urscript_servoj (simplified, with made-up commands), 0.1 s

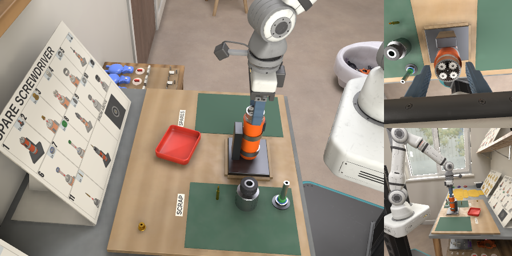R joints -45 9 124 0 47 23, 342 279 180, 0 0 -100, 37 -93 0, 56. Torso joints 450. Camera 201 911 734, 31 -65 -70, -90 -43 1
servoj([-0.7784, 0.1592, 2.1649, 0.0013, 0.8185, 0.3966])
rq_move(125)
set_torso([0.450])

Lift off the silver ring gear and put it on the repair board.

servoj([-0.7784, 0.1603, 2.1642, 0.0013, 0.8183, 0.3966])
rq_move(218)
